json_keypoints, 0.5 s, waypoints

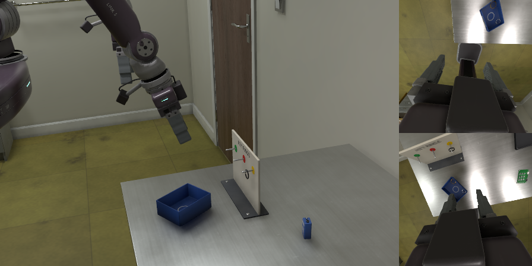R 523 -82 267, 33 5 -94, 9 -100 -2, 50. L 396 122 360, 0 0 -100, 0 -100 0, 94. Camera 509 -1079 690, 5 92 -39, 100 -8 -6
{"right": {"points": [483.4, -88.0, 379.9, 520.3, -46.8, 267.8, 526.6, -116.5, 266.1]}, "left": {"points": [395.7, 122.3, 479.7, 395.6, 65.3, 359.7, 395.7, 179.3, 359.7]}}

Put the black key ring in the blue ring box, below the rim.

{"right": {"points": [571.2, -45.3, 250.1, 641.5, 3.0, 158.8, 653.7, -65.9, 158.4]}, "left": {"points": [395.9, 122.6, 479.6, 395.8, 65.6, 359.6, 395.9, 179.6, 359.6]}}
